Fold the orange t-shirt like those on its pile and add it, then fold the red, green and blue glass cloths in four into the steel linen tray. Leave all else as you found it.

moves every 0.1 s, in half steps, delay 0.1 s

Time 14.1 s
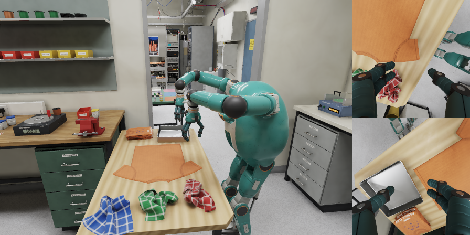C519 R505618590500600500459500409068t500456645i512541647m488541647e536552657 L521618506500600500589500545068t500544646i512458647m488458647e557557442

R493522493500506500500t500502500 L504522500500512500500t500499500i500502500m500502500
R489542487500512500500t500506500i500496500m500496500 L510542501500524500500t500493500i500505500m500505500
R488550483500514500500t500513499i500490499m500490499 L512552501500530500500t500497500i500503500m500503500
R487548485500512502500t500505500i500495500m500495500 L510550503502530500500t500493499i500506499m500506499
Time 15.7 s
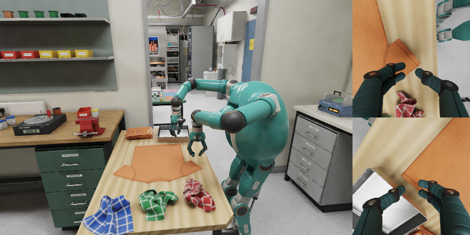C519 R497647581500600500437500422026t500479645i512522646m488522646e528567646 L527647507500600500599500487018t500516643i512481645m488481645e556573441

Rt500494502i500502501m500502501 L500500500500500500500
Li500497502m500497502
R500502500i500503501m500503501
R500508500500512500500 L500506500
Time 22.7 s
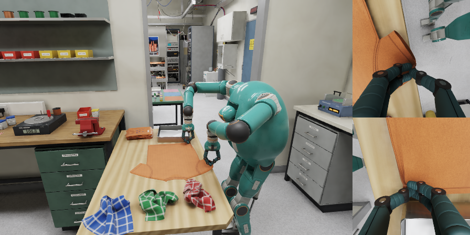C519 R519663583500600500400500490000t500501641i512499643m488504645e530575651 L549662507500600500599500486000t500504641i512494644m488495644e561582437

R530500503 L530500501
R528500503 L528500503
R524500502 L526500505
R516500502
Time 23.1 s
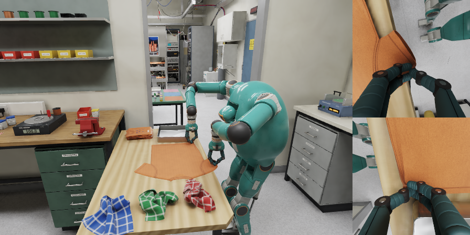C519 R525663584500600500400500490000t500501641i512500643m488504645e531575653 L555662507500600500599500486000t500504641i512494644m488495644e562584436

L504500500
hold
hold
hold
R496496500500500498500 L492482499500498498500
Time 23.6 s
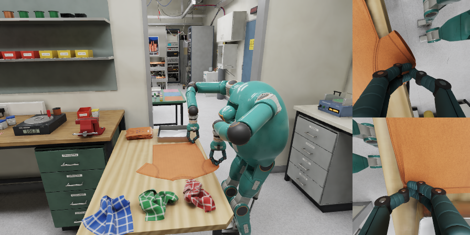C519 R527663584500600500400500490000t500501641i512500643m488504645e531576653 L557662508500600500599500486000t500504641i512494644m488495644e562584436

R494492501501500494500 L484464498500494496500
R492488501501500492500 L478458498500492496500
R492490501501500492500 L476462498501492494500
R492490501501500494500 L474464495501494494500
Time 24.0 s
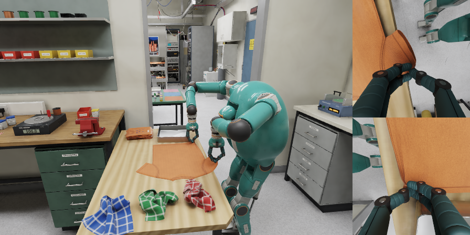C519 R526662584504600500401504490000t500501641i512499643m488504645e531575653 L554656508502600500599498490000t500504641i512494644m488495644e561580436

R490490499501500494500 L472466497501494494500
R490490499501500492500e495488491 L468468497498494496500
R490490499501500492500 L466468497499492494500
R488490499501500492500 L462468496501492494500
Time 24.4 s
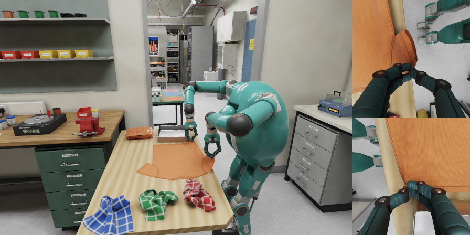C519 R525660584509600501401509490000t500501641i512499643m488504645e531573652 L549648507506600501600494495000t500504641i512494644m488495644e561574436

R486490499501500492500 L460470496500494496500e493476505
R486492499501500492500 L458474496498494496500e491478509
R486494499501500494500 L458480496499494494500
R486494499501500494500 L458486496501492494500
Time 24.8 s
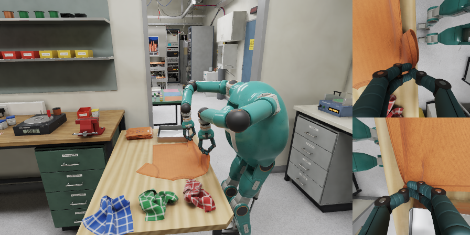C519 R522658584515599501402515490000t500500641i512499643m488504645e530572651 L540642506510599501599490500000t500504641i512494644m488495644e559570437

R488498499501500492500 L460492496500492496500
R488496499501500492500 L460492496498494496500
R486496499501500492500 L460494498498494496500
R486498499501500494500t500520486 L462496498498492496500
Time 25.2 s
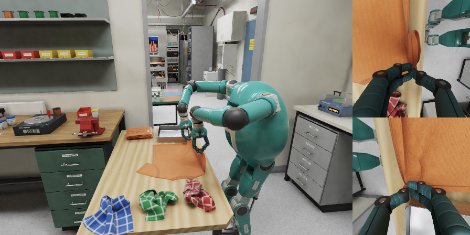C519 R519657584519598502402519490000t500500641i512499643m488504645e529572649 L533639505514599502599486505000t500504641i512493644m488495644e557569440

R488498499501500494500 L462498496498492496500
R488500499501500492500 L464502496500494496500
R488502499501500492500 L466508497501494494500
R488504499501500494500 L468514497499494494500
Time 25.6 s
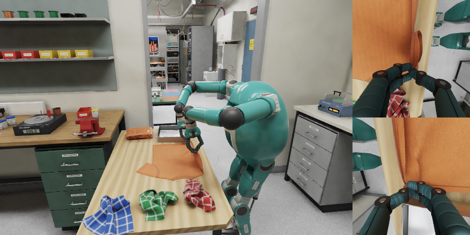C519 R517656584525597502404525491000t500500641i512499643m488504645e528573647 L524639505517598502598482510000t500504641i512493644m488495644e554570443

R488504499501500494500 L470518497498492496500
R488504499501500492500 L470522497498492496500
R490506499501500492500 L470522497498494496500
R490506499501498494500 L468522497498494496500
